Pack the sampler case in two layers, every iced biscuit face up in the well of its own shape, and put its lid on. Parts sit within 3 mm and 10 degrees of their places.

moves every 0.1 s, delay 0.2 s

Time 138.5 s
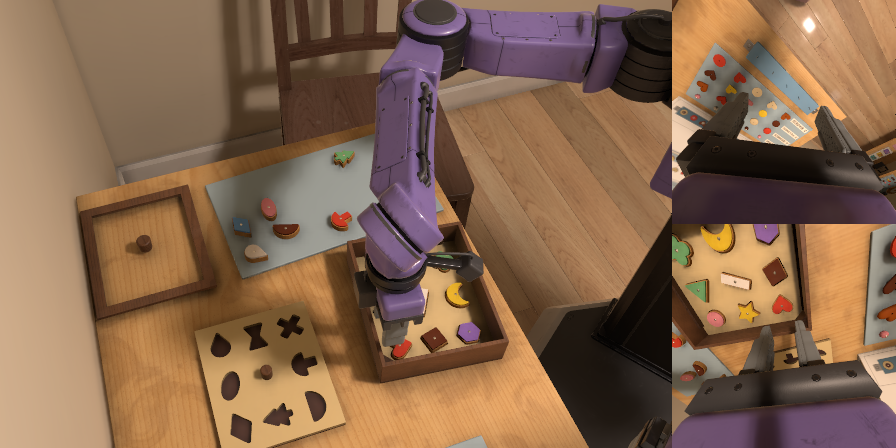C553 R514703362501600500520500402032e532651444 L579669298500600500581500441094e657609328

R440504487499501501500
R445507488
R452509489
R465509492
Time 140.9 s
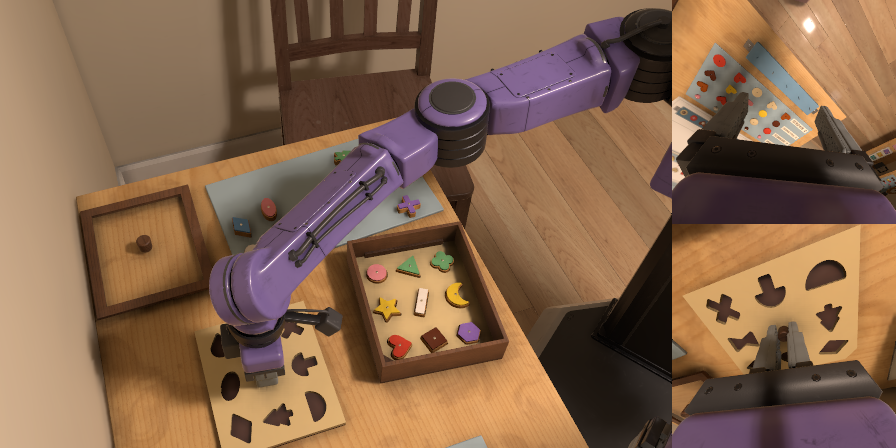C553 R476720354500600499519499402015e536658412 L579669298500600500581500441094e657609328

R500491500
R500482500
R500473500
R500467500
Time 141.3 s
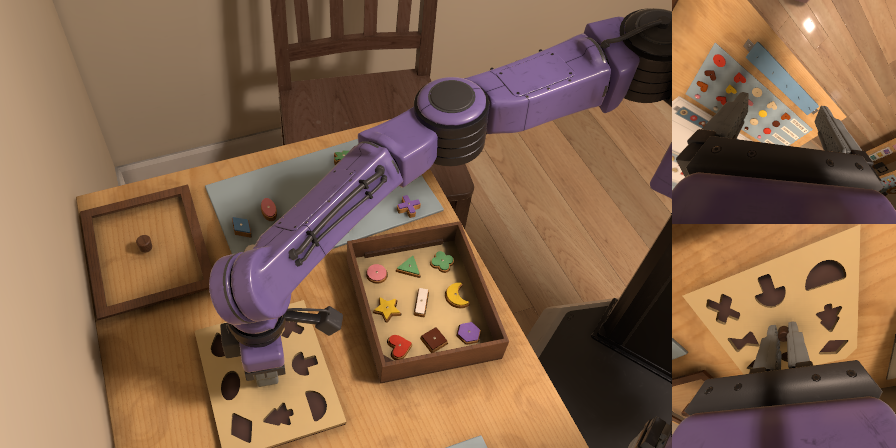C553 R476719354500600500519500402015e536658413 L579669298500600500581500441094e657609328

R501467500
R501475500
R500486500
hold
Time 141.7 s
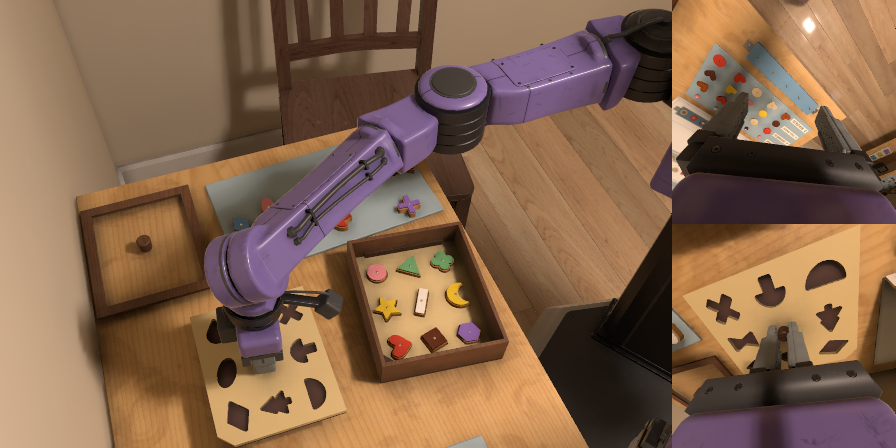C553 R476708354500600499519499402015e535653414 L579669298500600500581500441094e657609328

hold
hold
hold
R507495503500501500500
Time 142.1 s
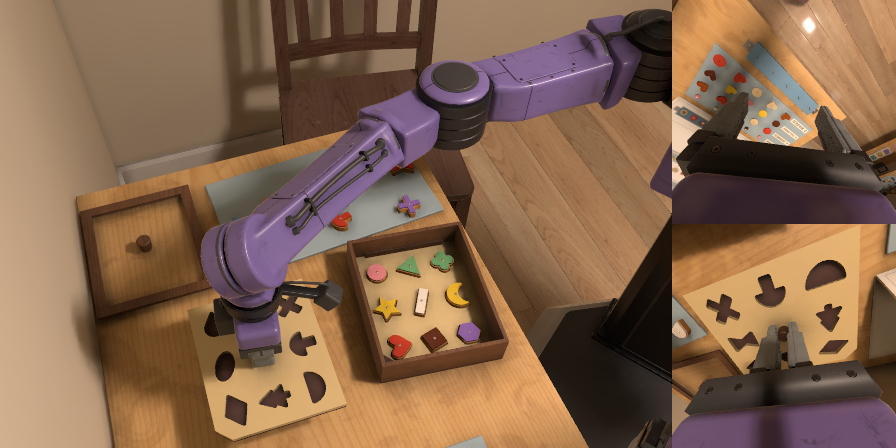C553 R476705354500600500519500402015e535651413 L579669298500600500581500441094e657609328

R515491507e492501526 Le500500501
R525490514500502500500e489502542
R535493519500503500500
R546496524500503499500
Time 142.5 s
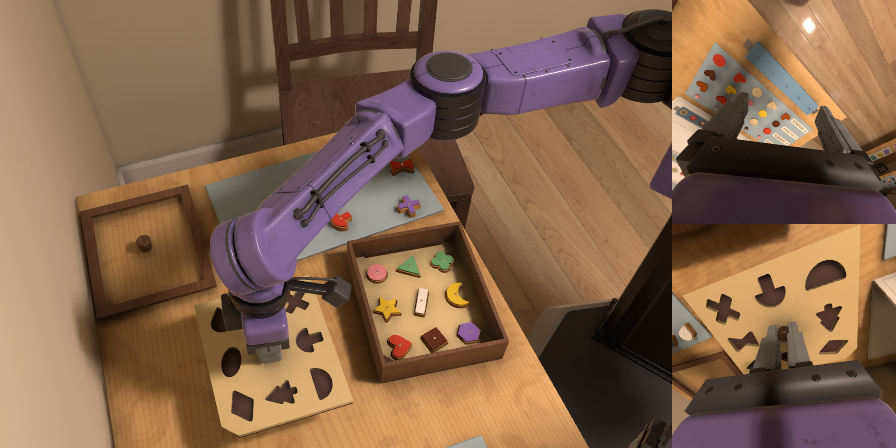C553 R479703355499600500518500402015e534651418 L579669297500600500581500441094e657609328

R555498527500503499500
R559499529501502498500
R560500530501503498500
R560501530e506502545
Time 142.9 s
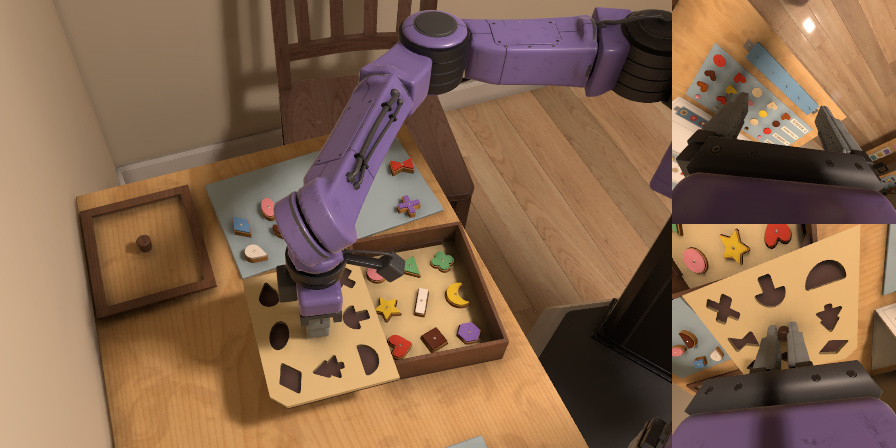C553 R496701364498600499514499401015e531651438 L579669298500600500581500441094e657609328

R559503530501503499500
R554504528
R547505524500503499500
R535506517
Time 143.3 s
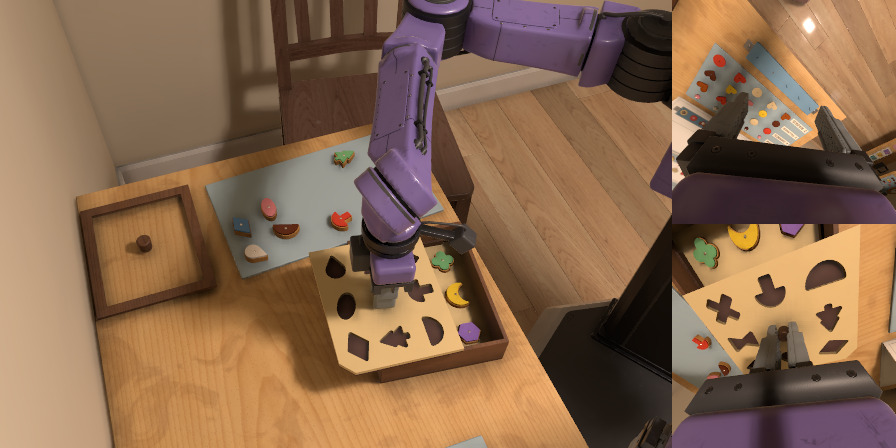C553 R517702375499600500511500401015e534651456 L579669298500600500581500441094e657609328

R524506511
R512504506501501499500
hold
hold
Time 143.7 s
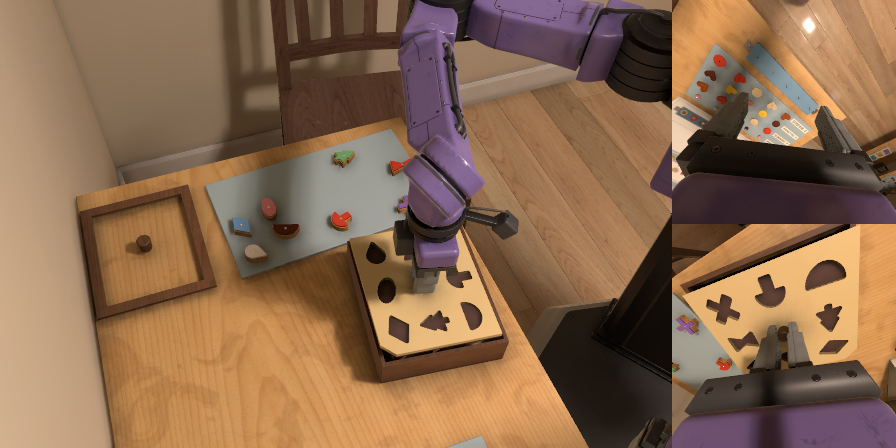C553 R530704381499600499509499400015e537651465 L579669298500600500581500441094e657609328

hold
R500500500
R500502500
R500504500
R501505500
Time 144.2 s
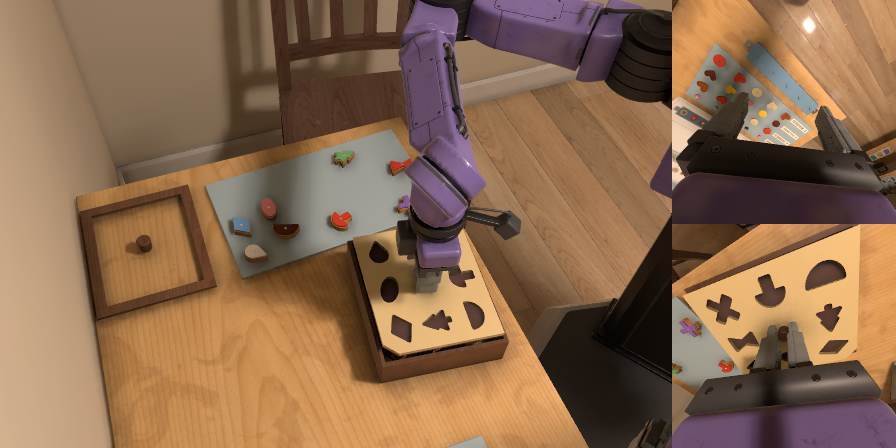C553 R530705382500600500508500400015e537651465 L579669298500600500581500441094e657609328

R501505500
R501505500
hold
R500502500
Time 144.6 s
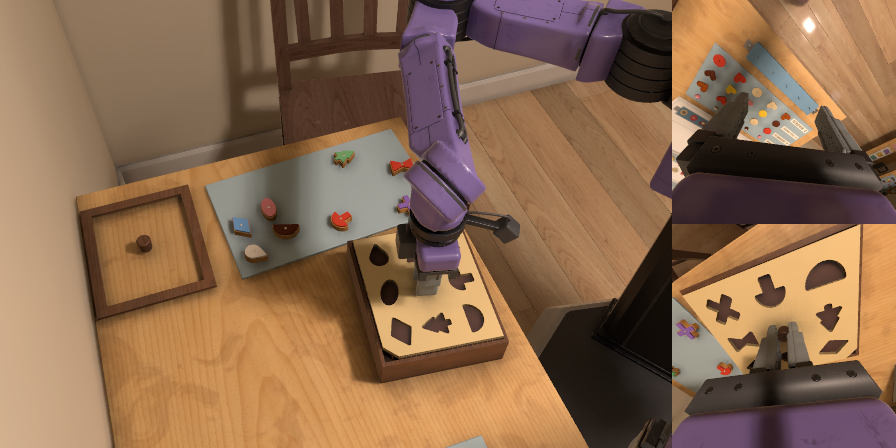C553 R530707382500600500508500400015e537651465 L579669298500600500581500441094e657609328

R500500500
hold
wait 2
R500504500
R500509500
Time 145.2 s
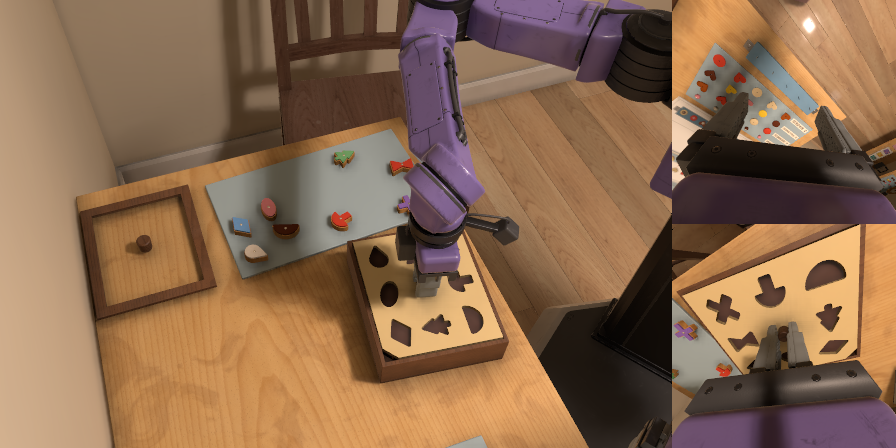C553 R530708382500600500508500400015e537652465 L579669298500600500581500441094e657609328

R501513500
R500513500
R500510500
R500506500500500500511
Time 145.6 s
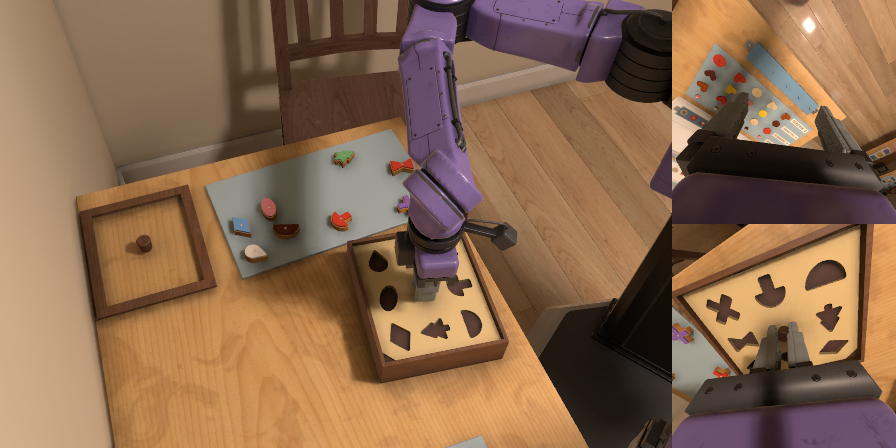C553 R530711382500600500508500400015e537652465 L579669298500600500581500441094e657609328

hold
hold
hold
hold
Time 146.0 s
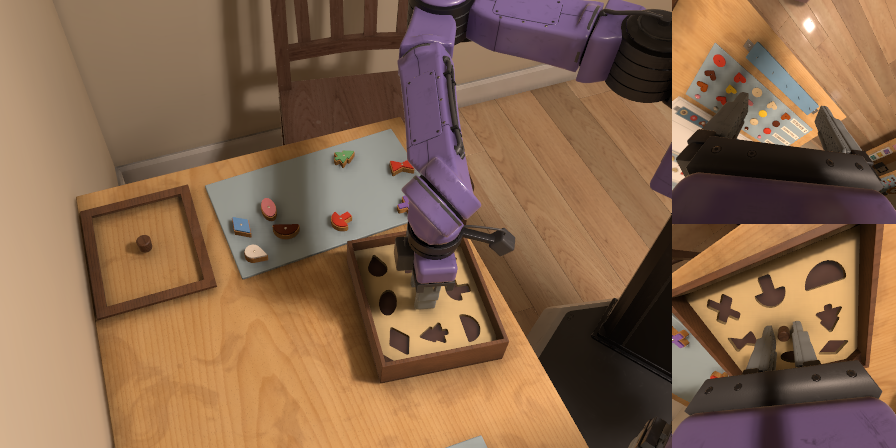C553 R530713382500600500508500400026e537652465 L579669298500600500581500441094e657609328

hold
R500490500
R499480501
R493476505
R485479510500501500504
R473485518
R462491524500502500500
